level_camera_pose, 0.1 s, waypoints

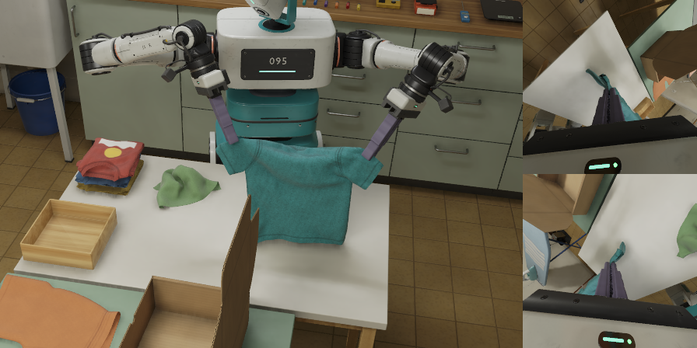R -40 895 1361, 39 86 -32, -28 45 85, 3. L 283 893 1310, -47 86 -18, -54 -45 -71, 3. Base. Camera 1184, 2 59 81, 100 -3 0
R490724590539586468472545585003 L571723577453586482446455429003 B500500500

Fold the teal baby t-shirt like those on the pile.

R488709578539580455487553584004 L569708565449580469461446425005
